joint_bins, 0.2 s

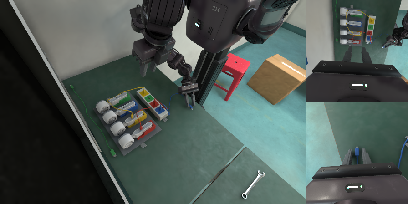R joints 73 8 -130 109 3 -38 82, 282 177 16, 24 70 -67, 95 -32 0, 29. L joints 134 13 -133 61 -75 61 44, 595 137 401, 0 -22 -98, -100 0 0, 29. Torso joints 748. Base. Camera 840 442 734, -42 -45 -79, -79 61 7

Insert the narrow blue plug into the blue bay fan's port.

128 127 128 127 128 128 128 0 128 128 128 128 128 128 128 67 128 128 128 128
